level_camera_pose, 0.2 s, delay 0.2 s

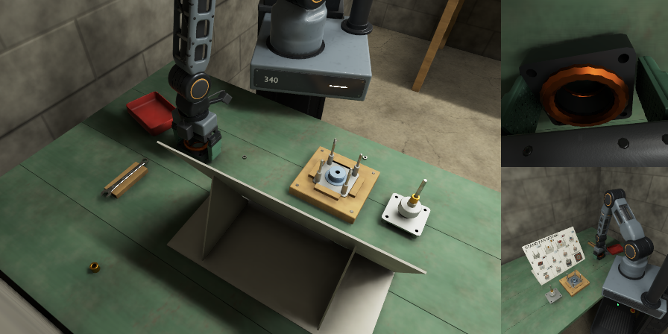R -125 644 654, 0 100 -1, 84 0 -54, 94. Base. Camera 1465, 1 74 67, 100 -1 0
R469661414500600499584500446094 B500500500

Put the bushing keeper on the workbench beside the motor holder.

R469651414499600499584500445060
